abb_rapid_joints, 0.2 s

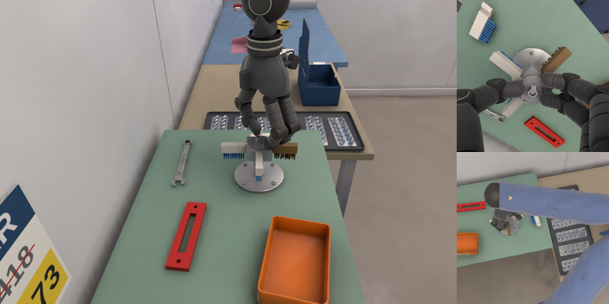R joints -18 125 23 127 -69 26 38, 556 -448 982, 0 1 -100, -28 96 0, 20, tips 0 -22 158, 15 20 160, -15 21 160. Torso joints 540. Base. Camera 767 70 1360, -20 -78 -59, -96 29 -5
MoveAbsJ [-18.0,125.0,22.7,127.3,-69.0,26.1,38.4], vmax, fine, tool0;
g_MoveTo 20.2;
Set_thumb [0.0,-22.3,158.3];
Set_index [15.2,20.3,160.3];
Set_middle [-15.2,20.5,160.3];
Set_torso [540.0];
Set_base [0.0,0.0,0.0];

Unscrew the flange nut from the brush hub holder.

MoveAbsJ [-18.5,124.6,23.7,127.6,-69.6,25.8,63.3], vmax, fine, tool0;
Set_thumb [0.0,-22.8,158.7];
Set_index [15.2,20.1,160.3];
Set_middle [-15.2,20.6,160.2];
Set_base [0.0,-0.1,0.0];
